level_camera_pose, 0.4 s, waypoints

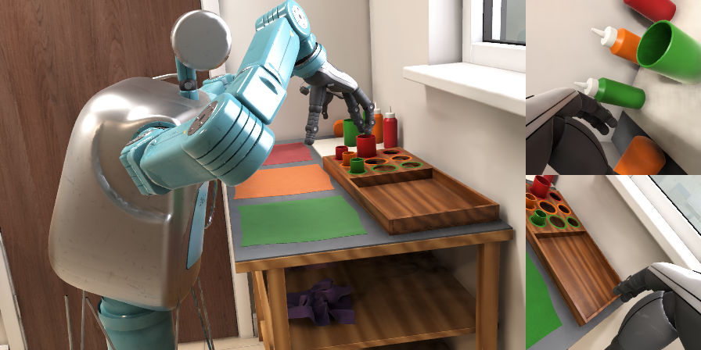R 115 224 1010, 0 100 0, 88 0 47, 96, tips 15 -12 123, 21 106 124, 4 106 125. L 223 356 1881, 4 92 40, -100 0 9, 72, tips 15 -4 124, 21 -90 126, 4 -90 125. Base. Camera 442, -2 28 96, 100 9 0
R529556503500600500588500547096t500500500i500500500m500500500 L556589720504592540400500509072t500500500i500500500m500500500 B500500500

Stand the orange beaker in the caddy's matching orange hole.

L558603728503591541400500509072
